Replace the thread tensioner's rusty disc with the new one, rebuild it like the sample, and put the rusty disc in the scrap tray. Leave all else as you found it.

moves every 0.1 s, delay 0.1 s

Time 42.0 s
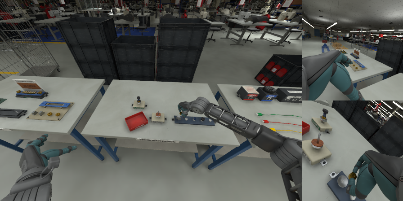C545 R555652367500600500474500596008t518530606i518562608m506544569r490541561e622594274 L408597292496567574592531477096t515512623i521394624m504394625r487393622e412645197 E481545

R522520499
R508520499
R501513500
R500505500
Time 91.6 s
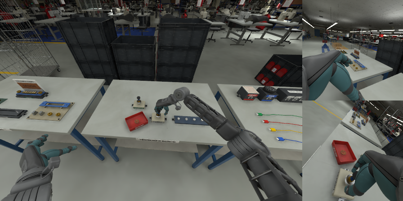C545 R514644365500600500405500530028t515516624i515575625m506543574r490540566e593606289 L408597292496567574592531477096t515512623i521394624m504394625r487393622e412645197 E481545

R491500511500493500500i499502500
R494500503500495500500
hold
hold
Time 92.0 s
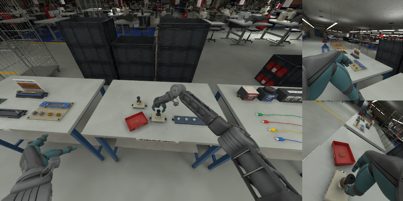C545 R511644370500600500402500522029t515516624i515577625m506543574r490540566e584604293 L408597292496567574592531477096t515512623i521394624m504394625r487393622e412645197 E481545

R500500500
Rt499506500i500494500
R500501500t499512500i500488500
R500502500t500512500i501488500
Rt500505500i500495500
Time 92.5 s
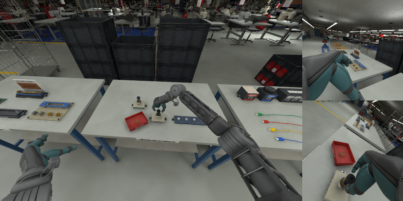C545 R511644370500600500402500522021t515522625i515572626m506543574r490540566e584604293 L408597292496567574592531477096t515512623i521394624m504394625r487393622e412645197 E481545

Rt501505499i501494499r500500499
Rt501513496i502487496m500500497r500500497
Rt502520494i503480493
R500500500t502519494i503480493m500500497r500500497
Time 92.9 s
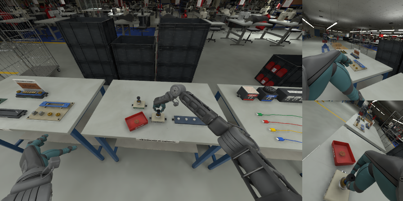C545 R511645370500600500402500522011t515528624i516565625m506543572r490540564e584604293 L408597292496567574592531477096t515512623i521394624m504394625r487393622e412645197 E481545

Rt502520494i503480493m500500497r500500497
Rm500500497r500500497
Rm500500497r500500497
R500500500500504500500
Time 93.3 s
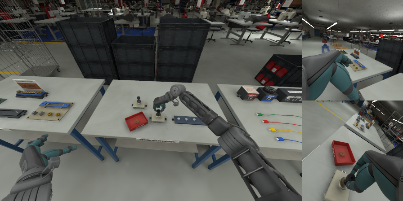C545 R511645370500600500402500522010t515529624i516564625m506543568r490540560e584604293 L408597292496567574592531477096t515512623i521394624m504394625r487393622e412645197 E481545

R500500500500519500500i503480493m500500497r500501497
R501500500500535499500
R501500500500543499500t502520493m500500497
R501500500501545500500m500501498r500501499
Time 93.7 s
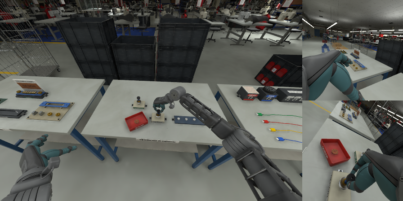C545 R511645370501600500416501554010t514529624i516564625m507544565r490541557e589606291 L408597292496567574592531477096t515512623i521394624m504394625r487393622e412645197 E481545

R501500500501546500500
R501500500500549500500
R501500500500552500500
R501500500500553500500
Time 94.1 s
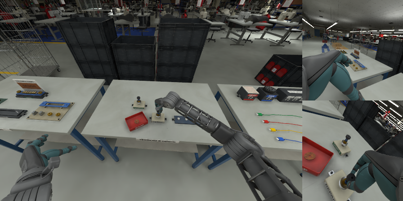C545 R510645370500600500471500596010t514530624i516565625m507544563r490542556e590608289 L408597292496567574592531477096t515512623i521394624m504394625r487393622e412645197 E481545

R501500500500554499500
R501500500500555499500
R501500500500555499500
R501500499499554499500t504519494m500501499r500501499
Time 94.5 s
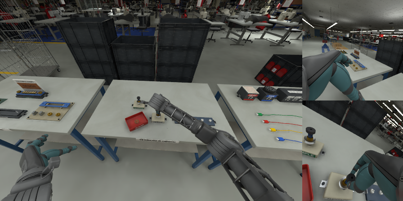C545 R510645370499600500548500588010t514529624i516564625m507544563r490542556e574611292 L408597292496567574592531477096t515512623i521394624m504394625r487393622e412645197 E481545

R501500498499549499500
R501501498500530499500
hold
Rt506520494
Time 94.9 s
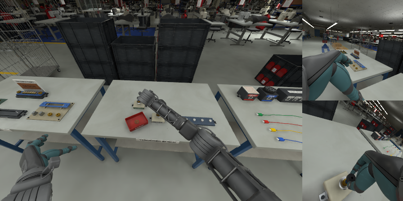C545 R511645370500600501587499548011t513529624i516564625m507545563r490543555e554608293 L408597292496567574592531477096t515512623i521394624m504394625r487393622e412645196 E481545

hold
R500500499500500500500
hold
hold
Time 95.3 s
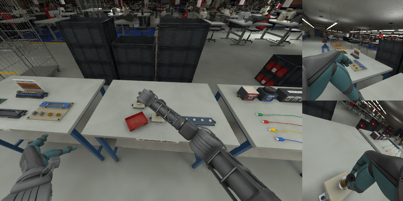C545 R511645370501600501588499548011t514529624i516564625m507545562r490543555e553607293 L408597292496567574592531477096t515512623i521394624m504394625r487393622e412645196 E481545

hold
R500500499500500500500
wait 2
Rt507520493
Rt506518494i502483494
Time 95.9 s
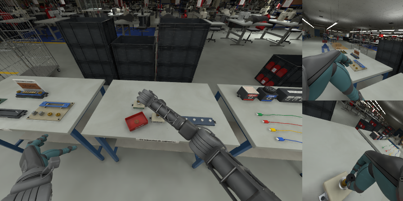C545 R511645370501600502588498548011t514529624i516564625m507545562r490543555e553608293 L408597292496567574592531477096t515512623i521394624m504394625r487393622e412645196 E481545

Rt503508498i501492498
R500500499498499501500t499499500i500501500
R501500499498485501500t500497500i500503500
R501500500499467500500t500496500i500504500
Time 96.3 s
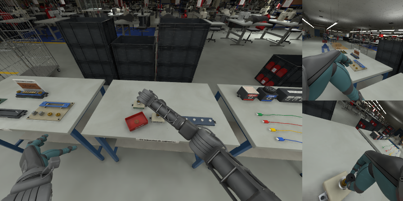C545 R511644370500600501587500550013t514528624i516566625m507545562r490543555e553607293 L408597292496567574592531477096t515512623i521394624m504394625r487393622e412645196 E481545

R501501500500456500500t500493500i499505500m500499504r500499503
R500500500500453500500t501494500m500499506r500497506
R500500500500452501500t501497500m500500506r500497507e548502495
R500500500499452501500m500500506r500499506
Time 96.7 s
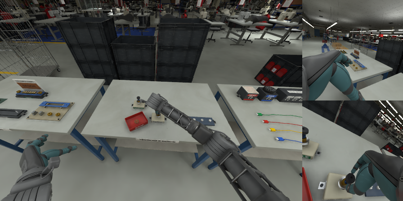C545 R511645370501600500540499592022t514521624i515571625m507544567r490541560e570612291 L408598292496567574592531477096t515512623i521394624m504394625r487393622e412645197 E481545

R500500500499453501500i500501500m500499505r500500504
R499500500500453501500m500499504r500500503
R499499500500453501500
R500499500500453501500
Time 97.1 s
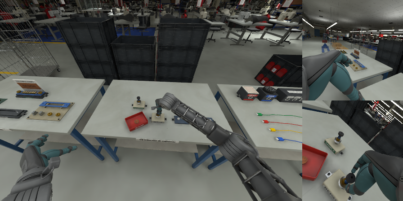C545 R511645370501600500471500596022t515521624i515572625m507543573r490540565e586611289 L408598292496567574592531477096t515512623i521394624m504394625r487393622e412645196 E481545

R500499501499453501500
R500499501499454501500
R499499501500466502500
hold
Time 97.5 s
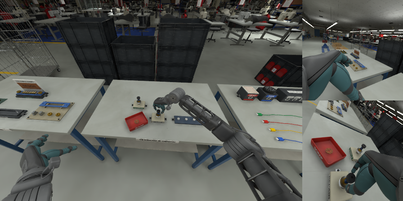C545 R511645370501600500418501558022t515521624i515572625m507543574r490540566e590608289 L408598292496567574592531477096t515512623i521394624m504394625r487393622e412645196 E481545

hold
R500500500500500500500
hold
Ri499499500
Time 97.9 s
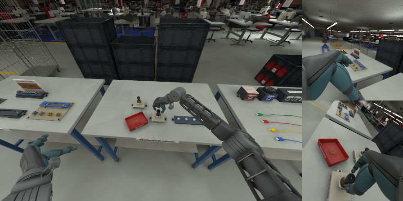C545 R511645370500600500414500552022t515521624i515572625m507543574r490540566e589607290 L408598292496567574592531477096t515512623i521394624m504394625r487393622e412645196 E481545

Rt500511500i500489500
Rt501505500i501495499
Ri500495500
Rt500502500i500495499
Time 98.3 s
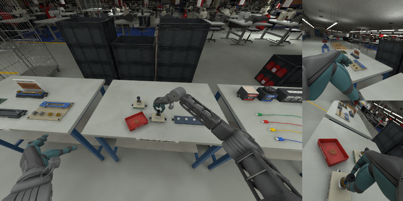C545 R511645370500600500414500552014t515526624i516567625m507544574r490540566e589607290 L408598292496567574592531477096t515512623i521394624m504394625r487393622e412645196 E481545

Rt501511498i501487497m500500498r500501498
R501500500t502518495i503481494m500500497r500500497
Rm500500497r500500497
Rt502517495i503481494m500500497r500500497
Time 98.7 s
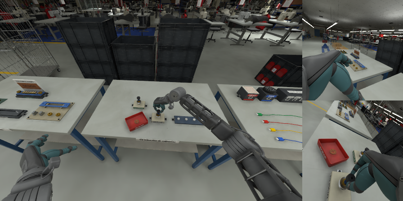C545 R511645370500600500414500552011t515528624i515565625m507544571r490540563e589607290 L408598292496567574592531477096t515512623i521394624m504394625r487393622e412645196 E481545

Rt502519495i503479493m500500497r500500497
Rt502520494i503478492m500500497r500500497
Rm500500497r500500497
Rm500500497r500501497
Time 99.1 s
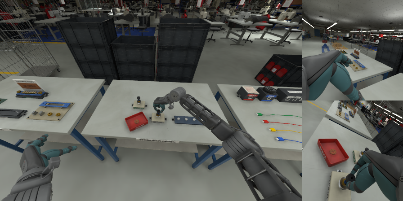C545 R511645370500600500414500552011t515528624i515564625m507544568r490540560e589607290 L408598292496567574592531477096t515512623i521394624m504394625r487393622e412645196 E481545

hold
Rm500500497r500501498
hold
R501500500500511500500
